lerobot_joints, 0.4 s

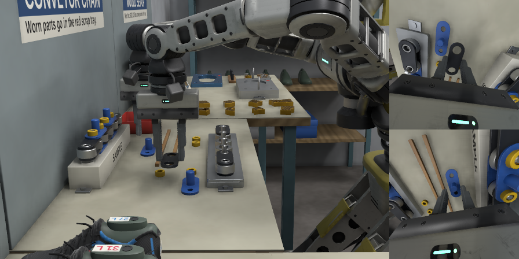R joints 106 -15 -112 38 -60 87 -42, 526 81 52, 1 1 -100, 100 2 1, 30. L joints -47 132 45 99 -65 76 -52, 451 282 55, 0 0 -100, 100 2 0, 31. Torso joints 290. Base. Camera 343 1154 326, 7 -97 -25, -100 -6 -3
{"right_j1.pos": 106.2, "right_j2.pos": -15.0, "right_j3.pos": -112.0, "right_j4.pos": 38.2, "right_j5.pos": -59.8, "right_j6.pos": 86.6, "right_j7.pos": -41.7, "right_grip.pos": 27, "left_j1.pos": -47.5, "left_j2.pos": 131.7, "left_j3.pos": 44.6, "left_j4.pos": 99.0, "left_j5.pos": -64.6, "left_j6.pos": 76.0, "left_j7.pos": -52.1, "left_grip.pos": 28, "t1.pos": 290.4, "forward.pos": 0.0, "left.pos": 0.0, "turn_left.pos": 0.0}

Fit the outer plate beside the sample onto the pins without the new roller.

{"right_j1.pos": 106.2, "right_j2.pos": -15.0, "right_j3.pos": -112.0, "right_j4.pos": 38.3, "right_j5.pos": -59.9, "right_j6.pos": 86.5, "right_j7.pos": -41.7, "right_grip.pos": 27, "left_j1.pos": -43.1, "left_j2.pos": 136.8, "left_j3.pos": 49.3, "left_j4.pos": 108.9, "left_j5.pos": -60.3, "left_j6.pos": 76.2, "left_j7.pos": -38.1, "left_grip.pos": 0, "t1.pos": 290.9, "forward.pos": 0.0, "left.pos": 0.0, "turn_left.pos": 0.0}
